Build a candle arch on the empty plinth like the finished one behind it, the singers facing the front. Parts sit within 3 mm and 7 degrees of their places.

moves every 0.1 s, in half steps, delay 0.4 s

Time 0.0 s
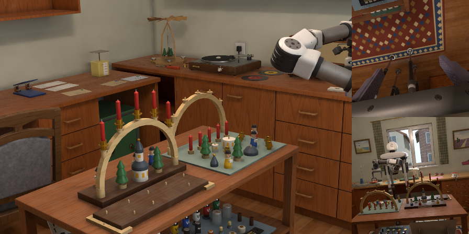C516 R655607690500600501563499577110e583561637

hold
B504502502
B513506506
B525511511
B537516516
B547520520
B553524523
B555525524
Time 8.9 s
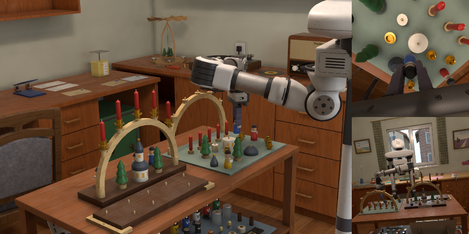C516 R552643721500600501482499598023e521574641

R440492409499498498500
R440492409499496498500
R440494410
R440494410498498501500
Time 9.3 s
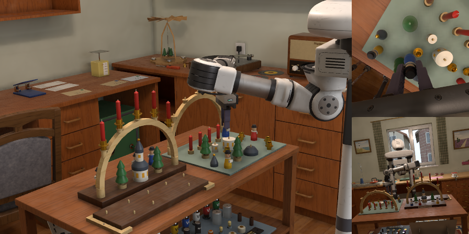C516 R538640699500600501480499598023e518571612

R440496410498498501500
R440496410500496500500
R440498409
R440498409498498501500
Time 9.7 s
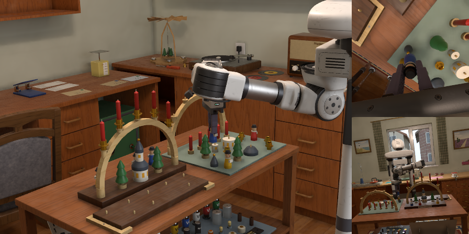C516 R525638679500600500478500598023e523572590

R442500410498498501500
R442500410500496500500
R440500410
R440502410500498500500
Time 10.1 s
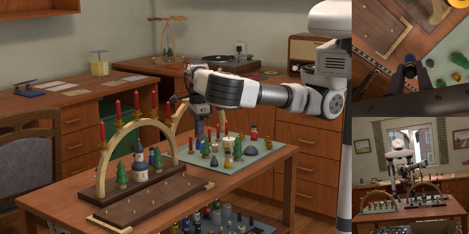C516 R513638661500600501476499597023e528573575

R440502410498498501500
R440502410498496501500
R440504410500496500500
R440506410
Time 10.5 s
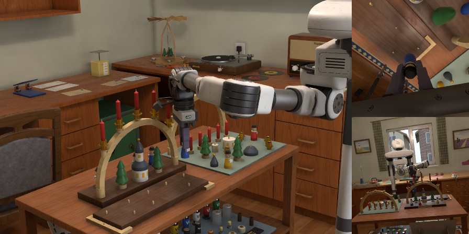C516 R499638639500600501474499597023e539576559

R442506410500498500500
R442508410498496501500
R440510410
R440512410500498500500
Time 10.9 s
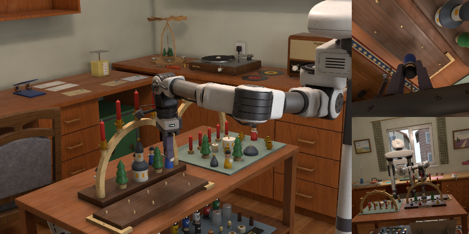C516 R486639619500600501472500596023e545578552

R442514414501498502500
R449518424501496502500
R459520437
R471518460
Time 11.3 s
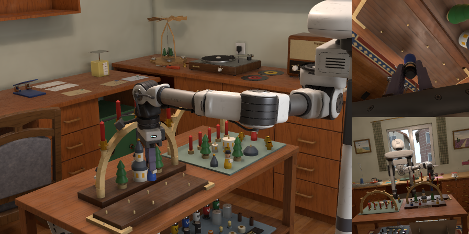C516 R473641599501600500470500595023e547581550

R485516481498500501500
R494510492
hold
hold
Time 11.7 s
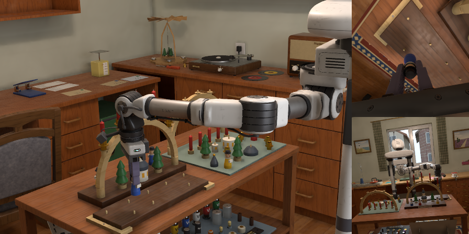C516 R464645585500600501468499595023e546584550

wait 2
R502510499
R501522497
R501534493
R503540492
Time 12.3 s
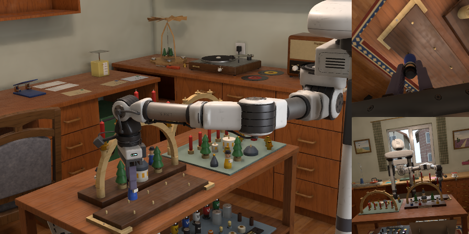C516 R463646584500600500468500595023e546585550

R502534495
R501524497
R500520500
R500516500
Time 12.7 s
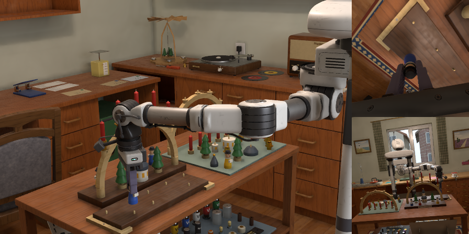C516 R464652583500600500468500595023e547588549

R500508500
R500502500
hold
hold
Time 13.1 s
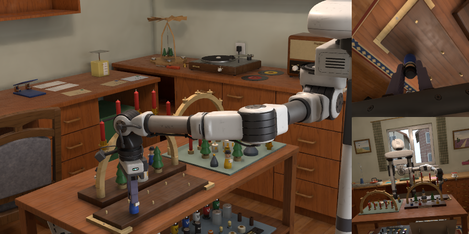C516 R464657583500600500468500595023e547590549

R500500500500500500516
hold
hold
hold
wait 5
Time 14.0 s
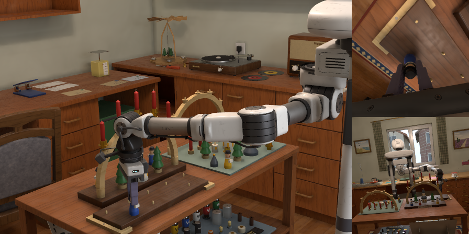C516 R464658583500600500468500595023e547590549

hold
R500486500
R500470500
R501456502
R505452506500498500500
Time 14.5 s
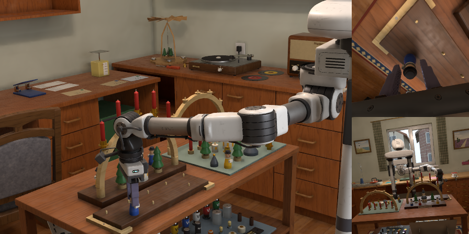C516 R464658583500600500468500595039e547590549

R519456524500496500500
R536466545500494500500
R553476564500492500500
R562484575499490498500
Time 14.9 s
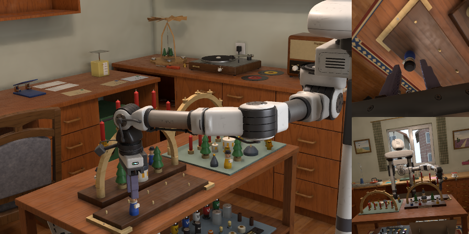C516 R464649583500600500468500595039e547586549

R566490580499488498500
R567492582500488500500
R567494582500490500500
R565496583502490499500
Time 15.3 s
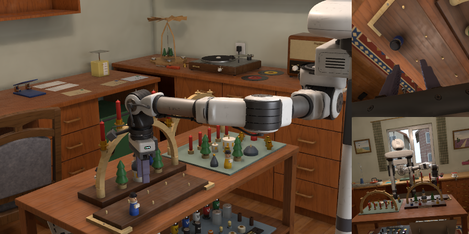C516 R473644594499600500463500593039e549582548

R566500584502488499500
R566500584500488500500
R567500582500490500500
R567502582501490497500e472496526
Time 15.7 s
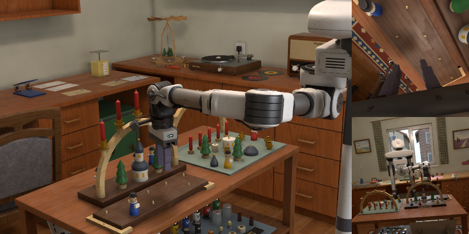C516 R489642614499600500454500589039e550578548

R565504583501488497500e464502533
R565506583500488500500
R565508583500490500500
R565508583500490500500
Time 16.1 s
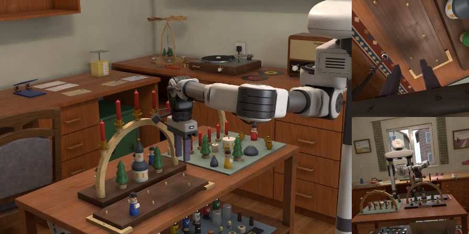C516 R504642633500600500447500585039e545576553

R565510583500488500500
R567512582500488500500
R565514583502488499500
R564518579502490499500
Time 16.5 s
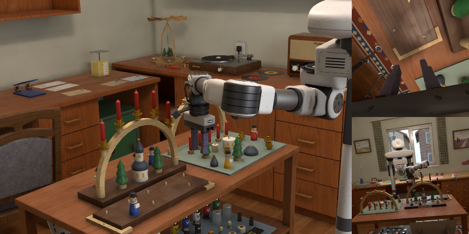C516 R518644651500600500440500580039e535575564

R555522570500492500500
R545524557500492500500
R529522535
R514518518503498501500
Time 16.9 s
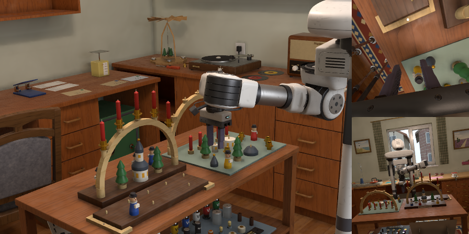C516 R533647669500600500433500575039e525574581

R505510506
R501504502500500500500
hold
hold
